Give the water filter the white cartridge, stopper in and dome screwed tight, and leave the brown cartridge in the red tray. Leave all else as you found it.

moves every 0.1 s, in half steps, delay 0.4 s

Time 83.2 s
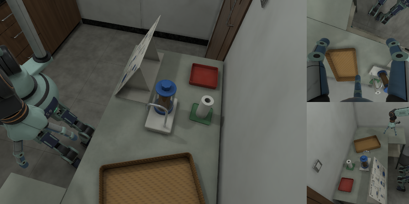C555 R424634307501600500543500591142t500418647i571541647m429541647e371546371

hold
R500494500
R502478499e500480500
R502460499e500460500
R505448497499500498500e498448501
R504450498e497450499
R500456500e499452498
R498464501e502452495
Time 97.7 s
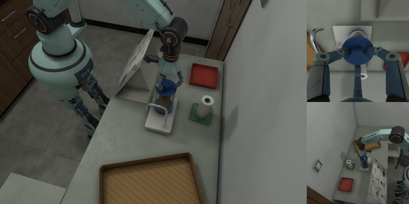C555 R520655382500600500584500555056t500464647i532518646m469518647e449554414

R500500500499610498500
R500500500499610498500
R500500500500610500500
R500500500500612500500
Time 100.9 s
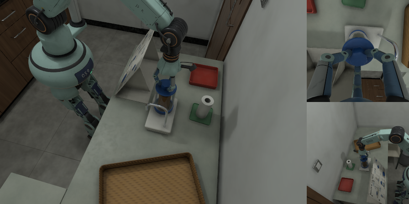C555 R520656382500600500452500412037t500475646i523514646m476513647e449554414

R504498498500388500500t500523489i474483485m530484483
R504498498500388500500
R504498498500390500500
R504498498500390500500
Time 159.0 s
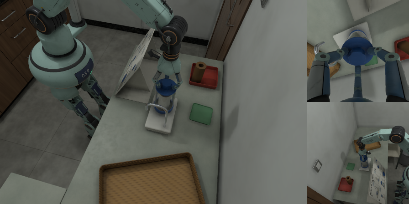C555 R520654382500600500580500559055t500464647i531518647m469518647e449554414

R500500500500390500500
R501500502500392500500
R500502500500394500500t500507500i495497500m505497500
R500502500500410500500t500503499i497498499m503498499
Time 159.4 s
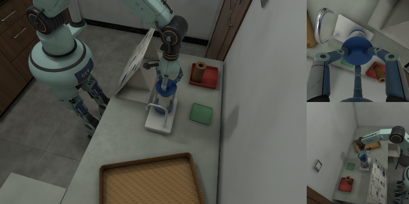C555 R520654382500600500510500600055t500464647i531518647m469518647e449554414

R500502500500430500500t500512496i485491495m515491495
R500500500500462500500t500505500i496498500m504497500
R500500500t500503501i502501501m502499501
Rt500504499i493495498m506497499
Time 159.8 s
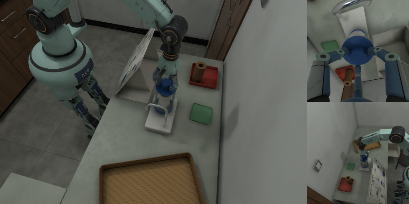C555 R520654382500600500435500576050t500468647i529517647m471517647e449554414

Rt500515493i479487490m520489490
R500502500500504500500t500524487i468481480m530483480
R500500500500526500500t500525488i468481480m530483481
R500500500500554500500t500524488
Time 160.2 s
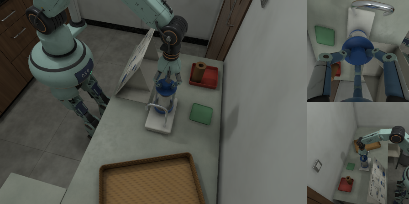C555 R520654382500600500419500558041t500472647i526516646m476514646e449554414

R500500500500582500500m528484482
R498500501500602500500
R498500501500608500500
R498500501500610500500
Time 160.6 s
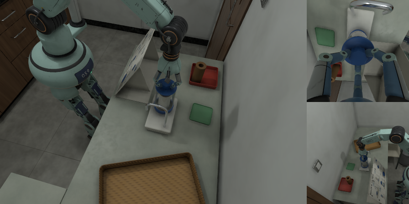C555 R520654382500600500428500569036t500473645i524514645m479512645e449554414

R498500501500612500500
R499500503500612500500
R499500503500610500500
R499500503500610500500
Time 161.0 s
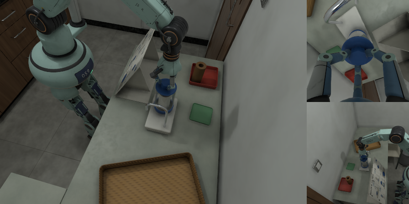C555 R520655382500600500494500600036t500473645i524514645m479512645e449554414

R497500504500610500500
R498500505500610500500
R500500504500610500500
R500500504500612500500i471482481m530485481
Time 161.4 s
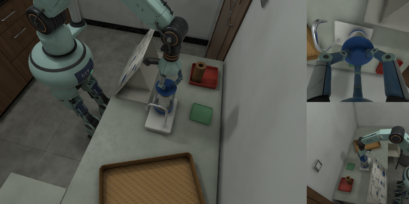C555 R520655381500600500570500571036t500473645i523514645m478512645e449554414

R500500504500610500500
R500500504500610500500
R501500506498612501500
R503500505498610501500
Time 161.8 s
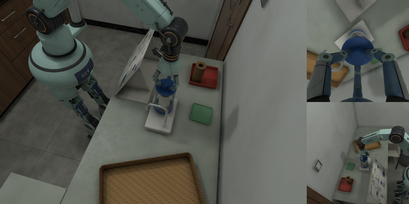C555 R520655381500600501600500496036t500473645i523514645m478512645e449554414

R503500505499608498500
R502500504499610498500
R502500504500610500500
R504500503500610500500
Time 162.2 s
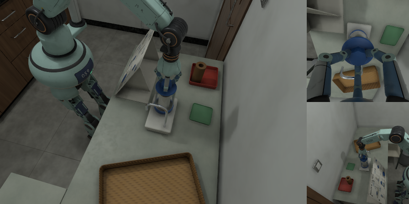C555 R520655381500600500564500423036t500474645i523514645m478512645e449554414

R504500503500610500500
R504500503500610500500
R504500503500612500500
R504500503500612500500
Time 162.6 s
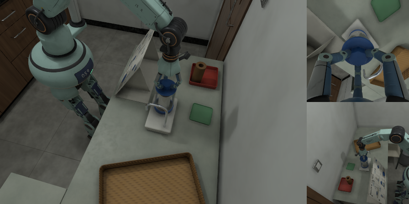C555 R520655382500600500487500401036t500474645i523514645m478513645e449554414

R503500501498610501500
R503500501498606501500
R503500501499590498500
R500500500499570498500t500517493i476485487m523487487
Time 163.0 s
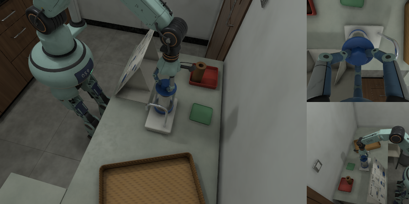C555 R520655382500600501417500444036t500474645i524514645m478513645e449554414

R500498500500538500500t500506498i491494497m508495497
R500498500500512500500t500499500i501501500m499501500
Rt500497500i502502500m497502500
Rt500496500i503502500m496502500
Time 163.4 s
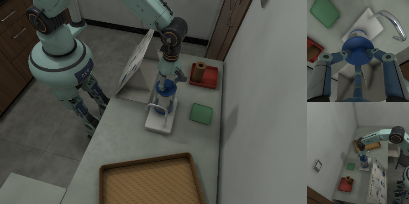C555 R520655382500600500401500513037t500474645i524514645m479513645e449554414

Rt500493500i505503500m493504500
Rt500495501m493503501
Rt500496501i503502501m495502501
R500500500500496500500
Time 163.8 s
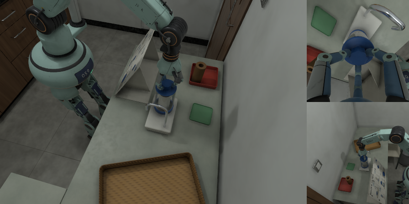C555 R520655382500600500403500524043t500470645i527516646m476515645e449554414

R500500500500474500500
R500498500501446502500
R500498500501418502500
R502500499500400500500
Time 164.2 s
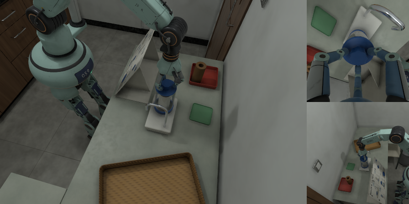C555 R520655382500600500403500523055t500465646i531518646m470518646e449554414

R502500499502392499500
R500500500502390499500
R500500500500390500500
R500500500500390500500
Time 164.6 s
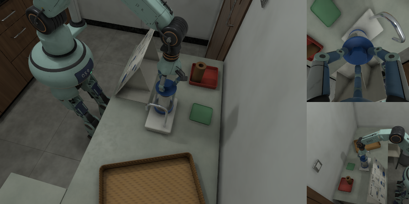C555 R520655382500600500406500466055t500464646i531518647m469518646e449554414

R500500500500390500500
R500500500500390500500
R500500500500390500500
R500500500501390502500
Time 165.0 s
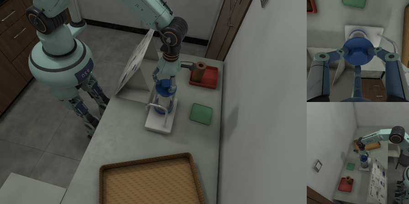C555 R520655382500600500452500412055t500464646i531518647m469518646e449554414

R499500498501390502500
R500500500502390499500
R500500500502390499500
R500500500500390500500
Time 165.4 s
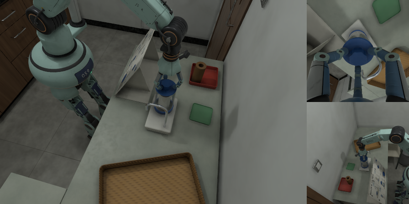C555 R520655382500600500532500405055t500464646i531518647m469518646e449554414

R500500500500392500500
R500500500500388500500
R499500498501390502500
R500500500501390502500
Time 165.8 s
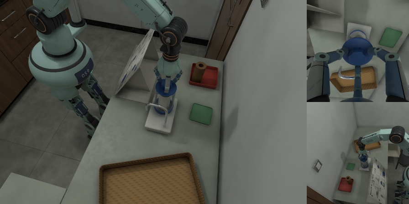C555 R520655382501600500595500470055t500464646i531518647m469518646e449554414

R502500499500390500500
R502500499499390498500
R500500500500390500500
R500500500500390500500
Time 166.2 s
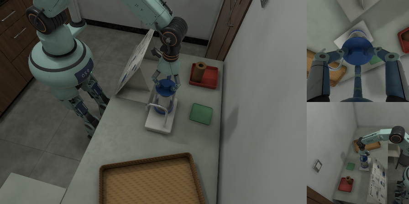C555 R520655382500600501586500551055t500464646i531518647m469518646e449554414

R500500500500390500500
R500500500500390500500
R500500500500390500500
R500500500500394500500t500505500i495497500m505497500
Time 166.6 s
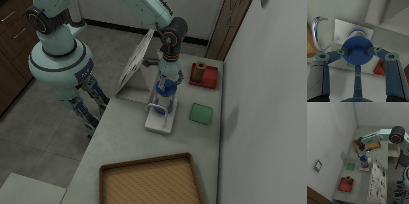C555 R520655382500600500531500595055t500464646i531518647m469518646e449554414

R500502500500410500500t500511500i490494500m510494500
R500502500500430500500t500503500i498498499m502499500
R500502500500462500500t500507498i489494496m510494497
Rt500516493i479487489m520489490
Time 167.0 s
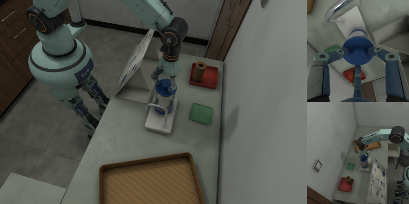C555 R520655382500600500451500587055t500465646i531518647m470518646e449554414

Rt500526488i468481481m531482481
Rt500525488i468481480m531482480
R500498500500500500500
hold
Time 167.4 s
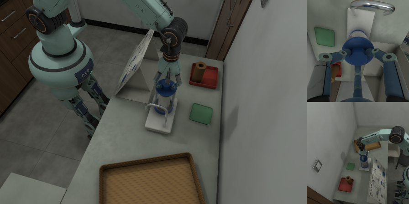C555 R520655382500600500419500559038t500473645i524514646m477513646e449554414

R502498499500514500500
R502498499500540500500
R500498500500570500500
R500498500500594500500
R500498500500606500500
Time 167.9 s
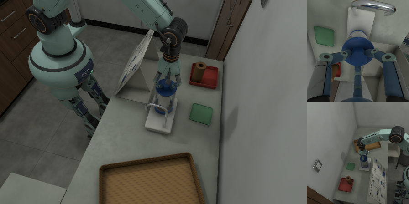C555 R520655382500600500421500562036t500474645i523514645m477513645e449554414

R500498500500608500500
R500498500500610500500
R500498500500610500500
R500498500500610500500
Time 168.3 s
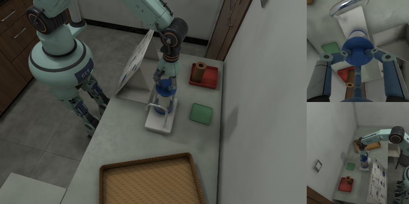C555 R520656381500600500475500597036t500474645i523514645m478513645e449554414

R500498500500610500500
R501498502498612501500
R501498502498610501500
R501498502500610500500
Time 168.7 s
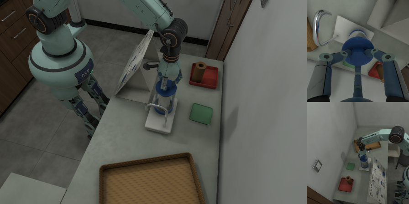C555 R520656381500600501554499584036t500474645i524514645m478513645e449554414

R501498502499610498500
R503498501499612498500
R503498501500610500500
R503498501500610500500
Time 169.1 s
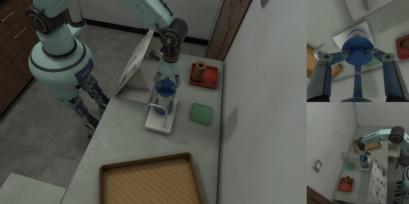C555 R520656381500600500599500517036t500474645i523514645m478513645e449555414

R503498501500610500500
R503498501499612498500
R503498501497612499500
R503498501498612501500
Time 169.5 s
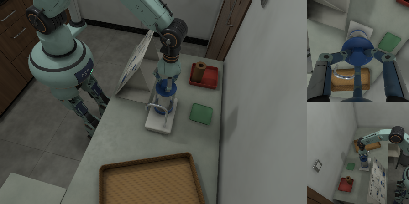C555 R520656381500600501572500431036t500474645i523514645m477512645e449555414

R503498501500610500500
R502498499499610498500
R502498499499612498500
R502498499500610500500
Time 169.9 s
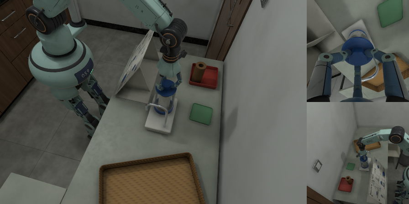C555 R520656382500600500506500400036t500474645i523514645m477512645e449555414

R502498499500610500500
R502498499498610501500
R502498499498610501500
R502498499500600500500
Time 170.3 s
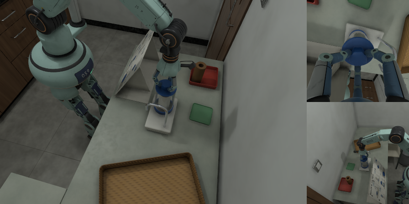C555 R520656382500600501424501435036t500474645i523514645m477512645e449554414

R502498499500582500500
R502498499500554500500t500513495i483490492m517491492
R502498499500524500500t500499500i499500500m501500500
R502498499500506500500t500498500i501501500m498501500
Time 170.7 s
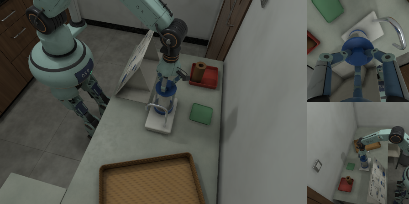C555 R520656382500600500400500499036t500474645i523514645m477513645e449555414

Rt500496500i503502500m497501500
Rt500493500i505502500m494502500
Rt500493501i506502500m493503500
Rm495503500
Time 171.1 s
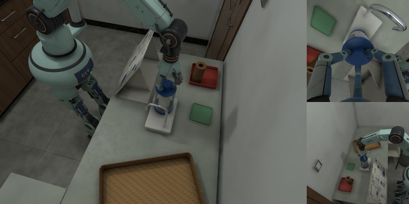C555 R520656382500600500403500524041t500473645i525515646m476514646e450555414

hold
R499500498500486500500
R499498498500464500500t500499500
R500498500500438500500
